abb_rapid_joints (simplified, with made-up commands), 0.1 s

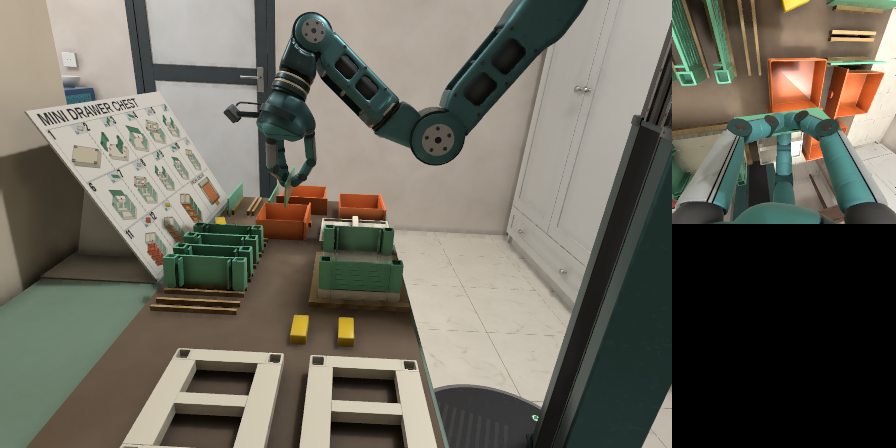R joints -18 26 105 24 -110 126, 496 143 142, 10 -22 -97, -15 -97 21, 0, tips 0 -6 151, 5 3 151, -9 5 152. Torso joints 662. Base. Camera 138 769 345, 35 -86 -38, -92 -40 5
MoveAbsJ [-18.2,26.1,104.7,23.5,-109.9,125.7], v10, fine, tool0;
g_MoveTo 0.0;
Set_thumb [0.0,-5.9,151.4];
Set_index [5.5,3.2,150.8];
Set_middle [-9.4,5.4,152.1];
Set_torso [662.3];
Set_base [0.0,0.0,0.0];

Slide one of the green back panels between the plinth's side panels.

MoveAbsJ [-25.7,21.8,112.3,21.0,-111.2,132.9], v400, fine, tool0;
g_MoveTo 28.6;
Set_thumb [0.0,16.3,135.9];
Set_index [-22.7,-12.4,125.8];
Set_middle [21.8,-13.1,125.7];
Set_base [0.2,0.0,0.0];
